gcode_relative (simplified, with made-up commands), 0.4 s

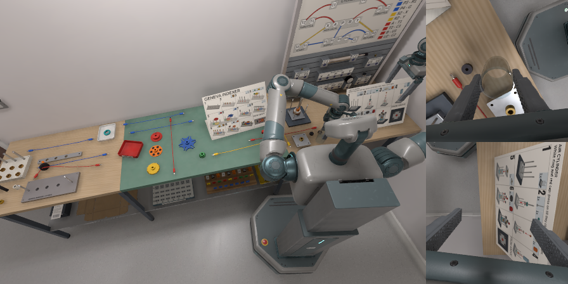R 484 -473 346, 0 0 -100, 100 0 0, 128. L 411 -168 91, 0 1 -100, -97 24 0, 57. Base. Camera -378 445 1192, 58 6 -82, -2 -100 -8

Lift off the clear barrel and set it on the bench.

T2 G91 G1 X-0.6 Y0.1 Z-7.0 A-0.3 B0.0 C0.0 S72.0
